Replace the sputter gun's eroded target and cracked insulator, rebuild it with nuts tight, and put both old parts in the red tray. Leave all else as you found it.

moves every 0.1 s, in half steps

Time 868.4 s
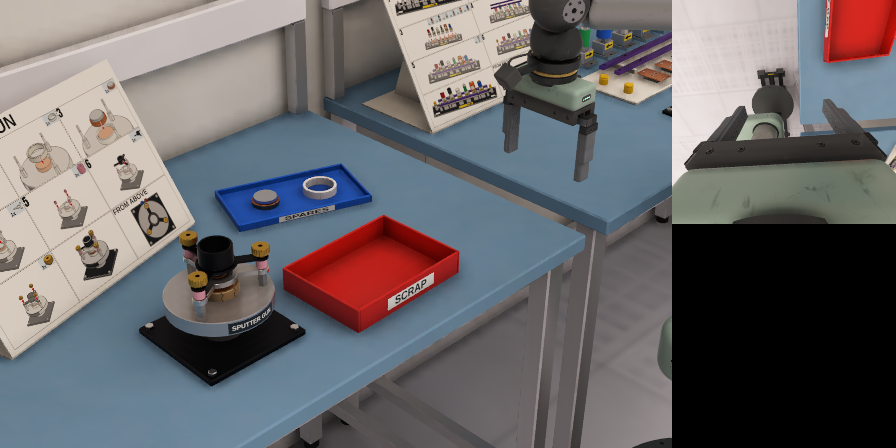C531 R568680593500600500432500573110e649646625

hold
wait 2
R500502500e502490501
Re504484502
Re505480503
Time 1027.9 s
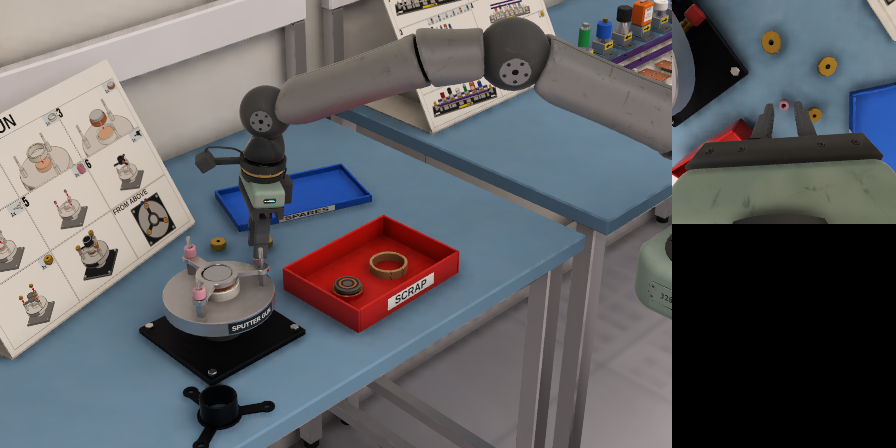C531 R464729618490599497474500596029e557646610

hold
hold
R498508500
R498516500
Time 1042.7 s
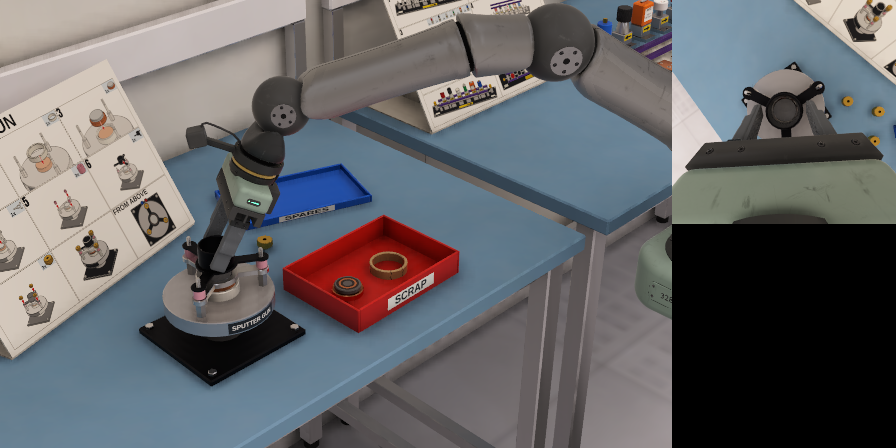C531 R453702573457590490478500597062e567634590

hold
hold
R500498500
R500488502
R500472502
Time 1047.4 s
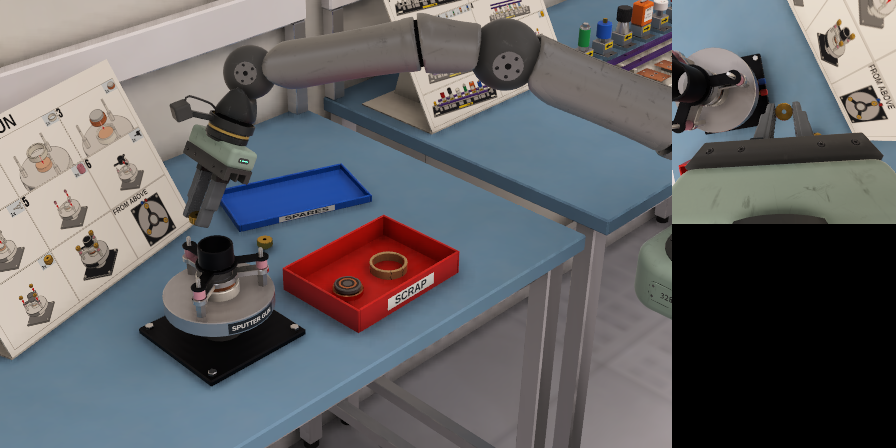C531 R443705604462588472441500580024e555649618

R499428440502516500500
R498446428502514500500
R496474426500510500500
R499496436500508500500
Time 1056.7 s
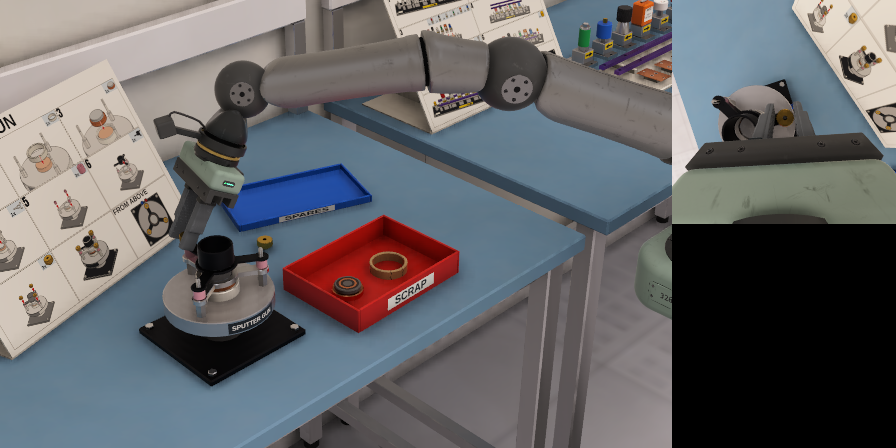C531 R442703583459588477450500587026e556648603

R531498521
R502498512
R472502495
R456502481
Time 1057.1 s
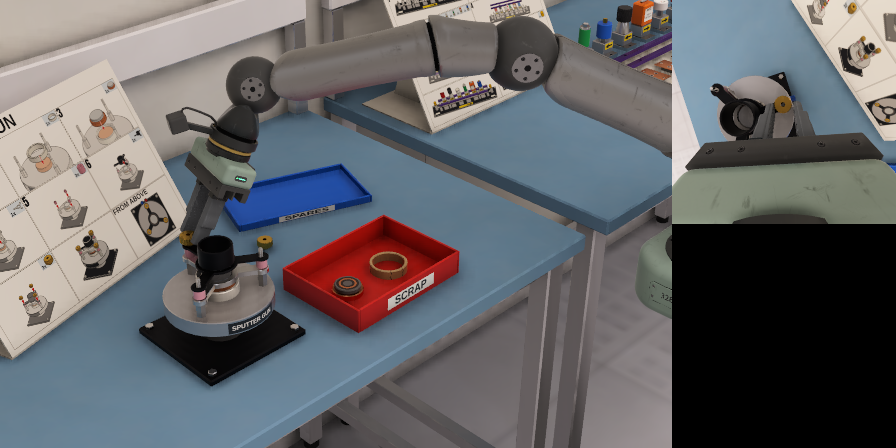C531 R445703585459588476450500587026e557646604

R470502481
R498502490
R526498505
R542500519
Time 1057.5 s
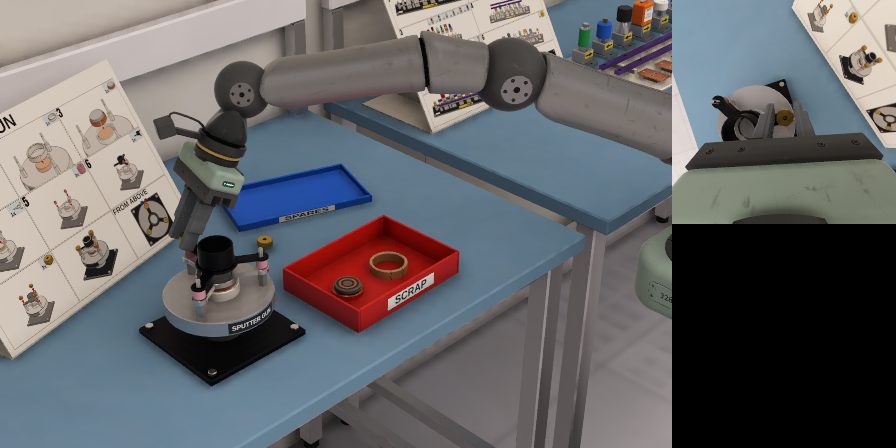C531 R442703583459588477450500587026e556648603

R531500521
R502498512
R472500495
R456500481
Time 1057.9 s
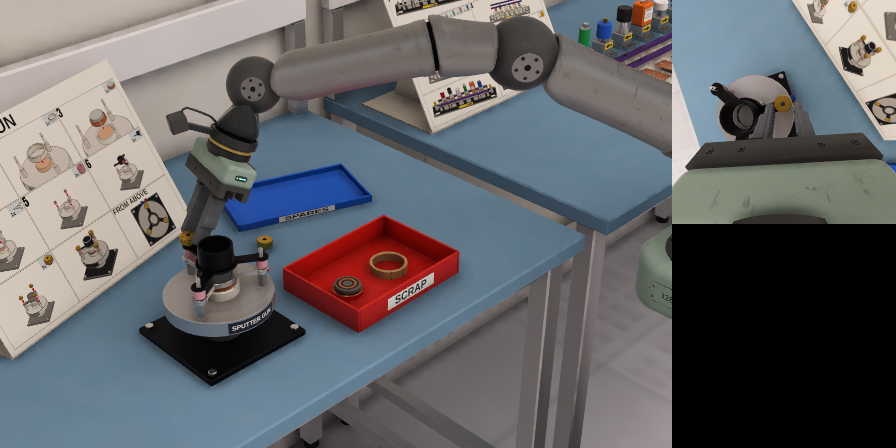C531 R444703585460588476450500587027e557646604

R468502481
R496504488
R524500505
R542500519
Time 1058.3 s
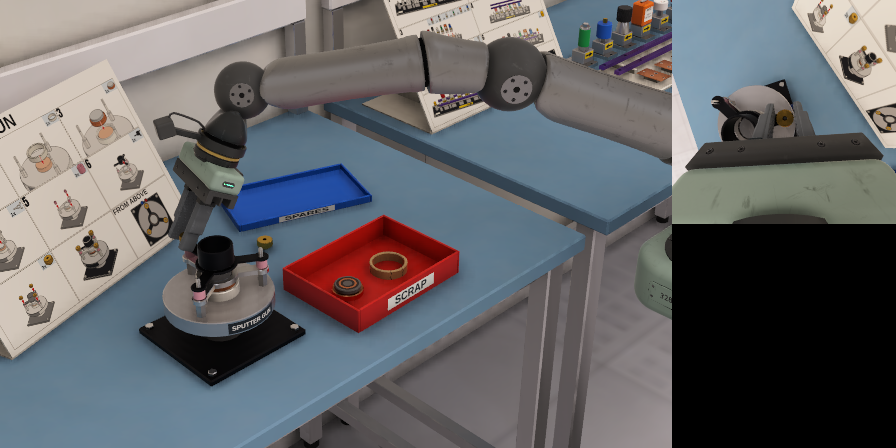C531 R440703582459588477450500587026e556648603

R533498521
R506498514
R472500495
R456500481
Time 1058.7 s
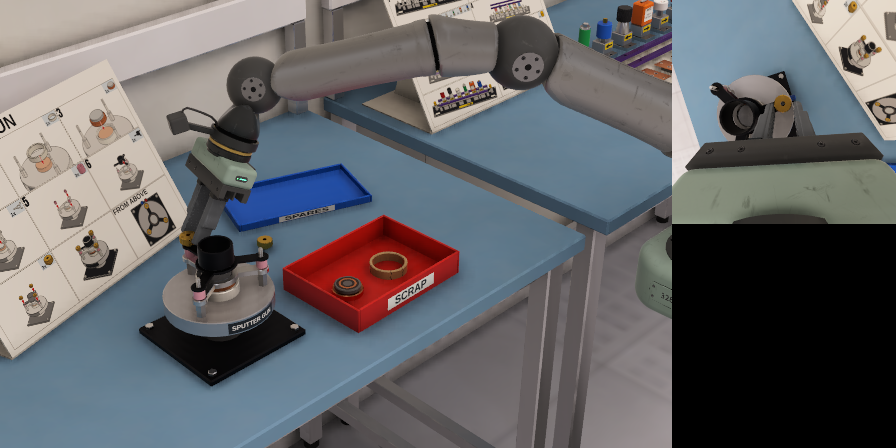C531 R445703585460588476450500587027e557646604

R468504479
R494504488
R524502505
R542500519
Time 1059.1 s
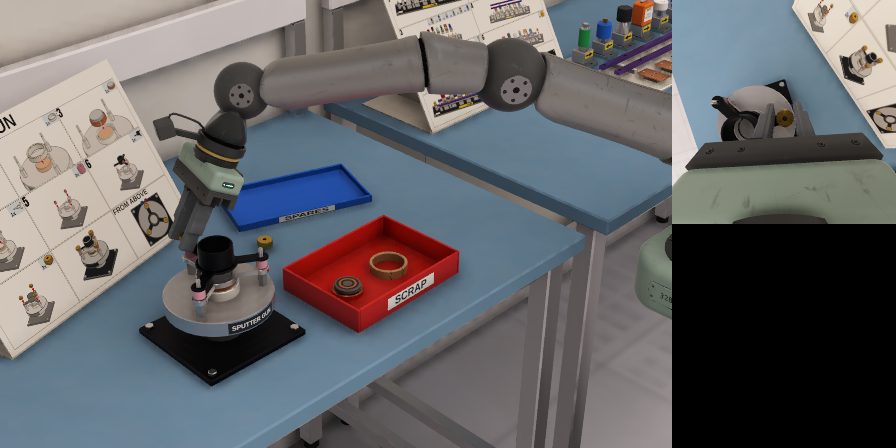C531 R441704583459588477450500587026e556648603

R533498521
R506498514
R474498497
R456500481
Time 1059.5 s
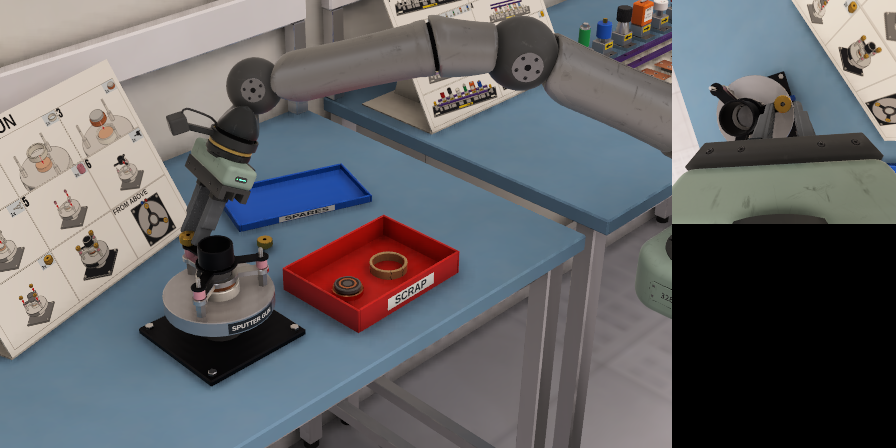C531 R444703585459588476450500587027e557646604

R470502481
R494502486500498500500
R512500498500484502500
R522500505500474500500
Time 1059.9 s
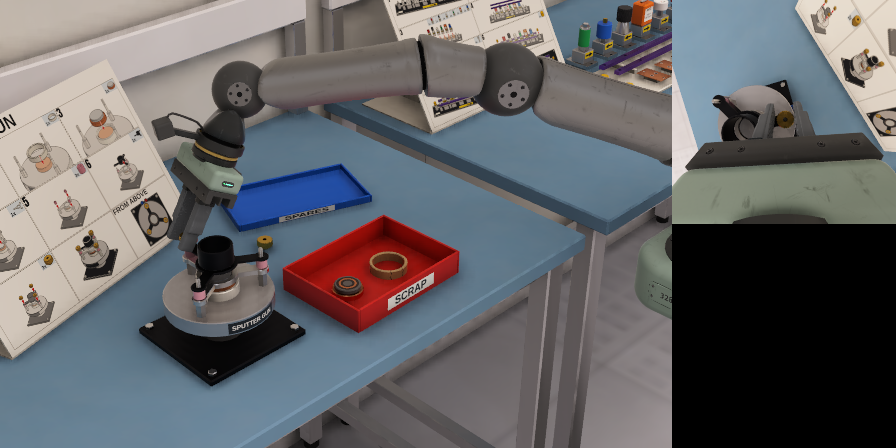C531 R441703582460588475446500584026e554651604

R518500510498482500500
R506500506498492500500
R500498504500498500489
hold
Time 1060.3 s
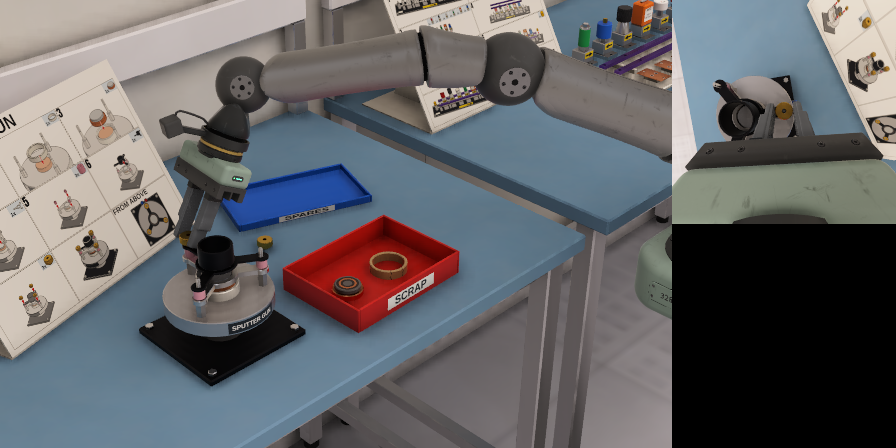C531 R443703584463588471438500579026e555650607

R500500500
hold
R500500500500508500500
R500500500500524500500
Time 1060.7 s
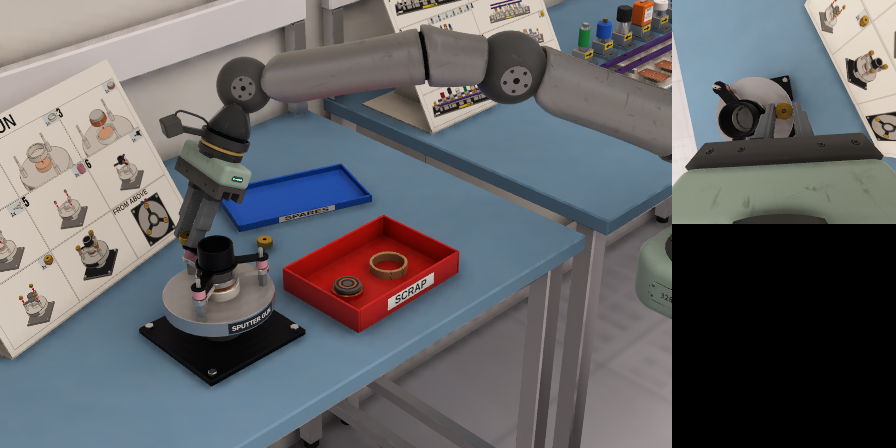C531 R443703584461588473442500582024e555649606

R500500502500536500500
R500500502500540500500
R500500502500542498500
R502500502500542498500
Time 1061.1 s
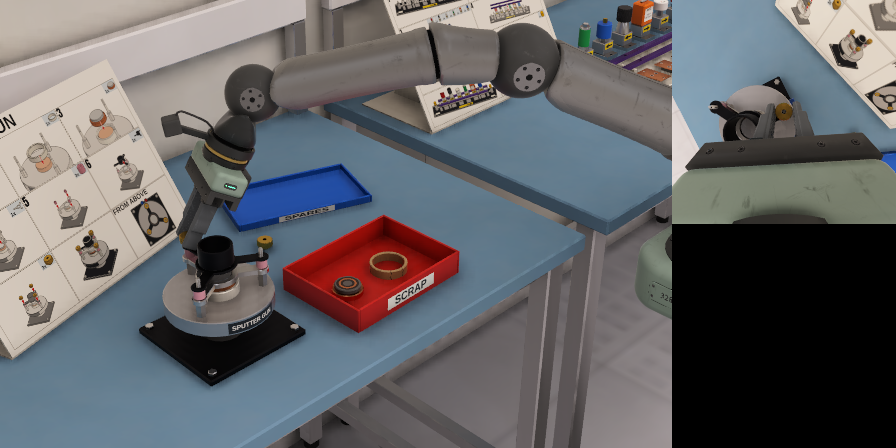C531 R442703584455588485468500595025e558644601

R500500502500542500500
R502500502500540500500
R500500502500540500500
R500500502500540500500
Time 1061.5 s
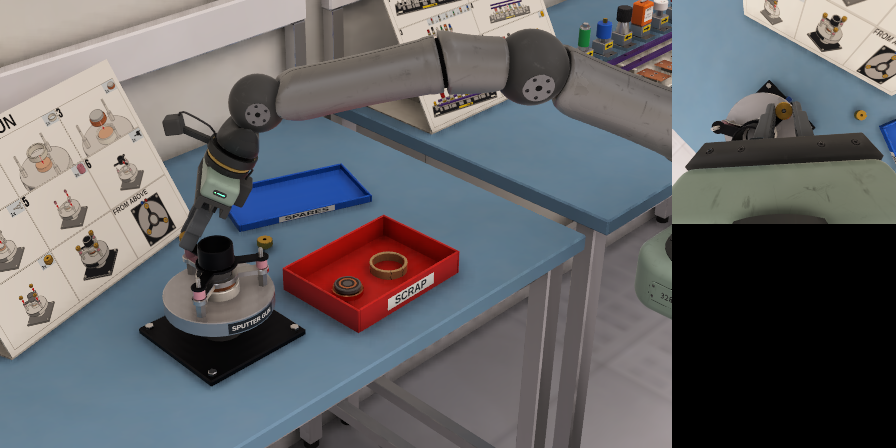C531 R443703584453588499498500600024e560644593

R500500500500530500500
R498500500
hold
hold
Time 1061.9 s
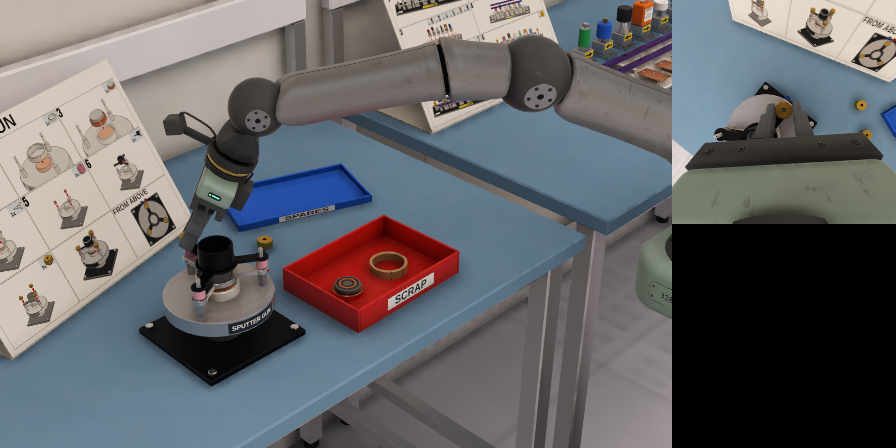C531 R443703584453588503507500600024e560645590

R496500500500502502510
R496500500500502502507
R500500500500502500500
hold
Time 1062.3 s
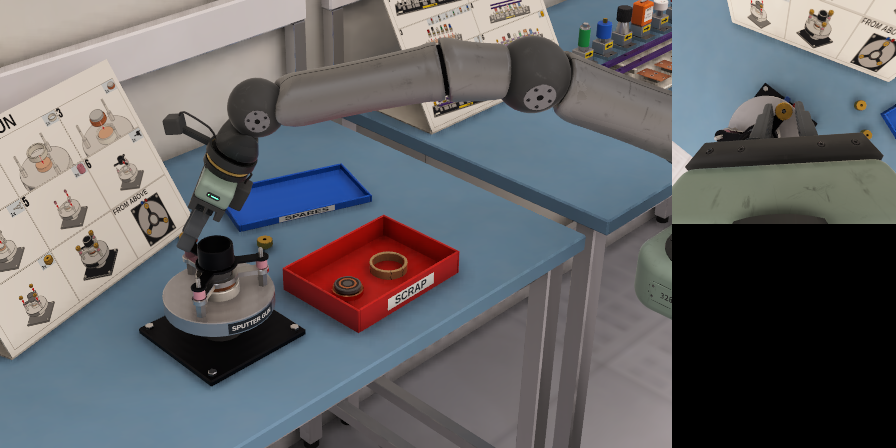C531 R442703584453588504508500600031e560645590

R500492500
R500480500
R500468506
R500458516
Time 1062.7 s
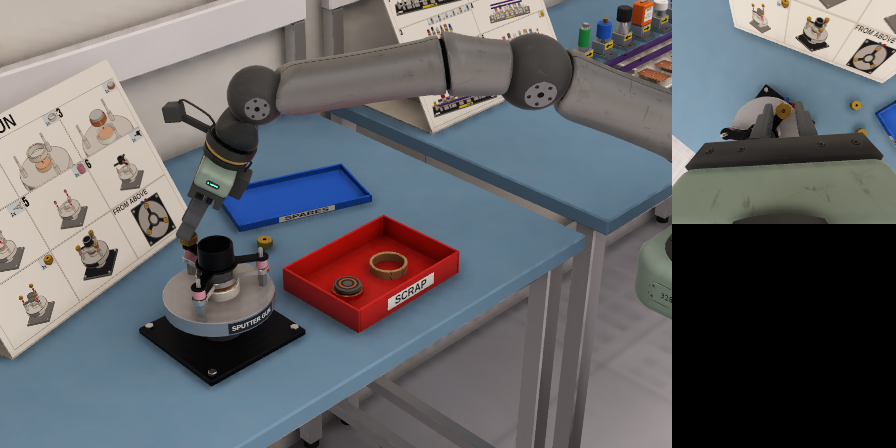C531 R443698585453588504508500600031e560644590

R503470538500500500504
R506496568
R508522588500498502500
R508538592
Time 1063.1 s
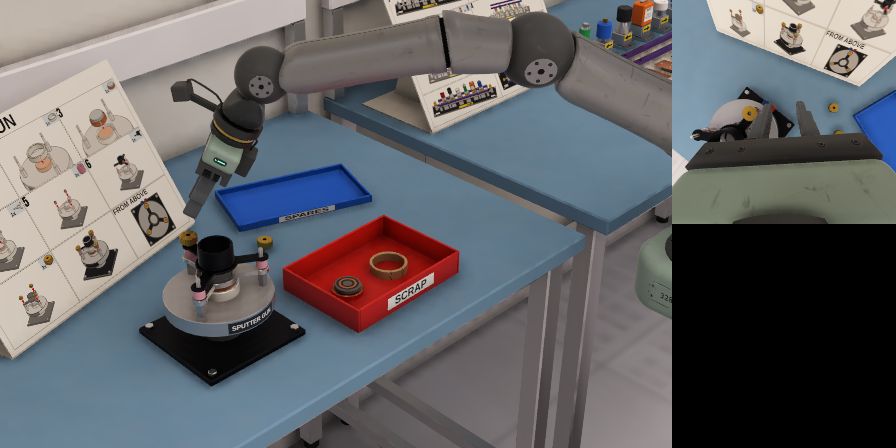C531 R444699601452588504507500600035e562639597

R508546590500498502500
R508556588500498502500
R508562584500498502500
R508568576500498502500
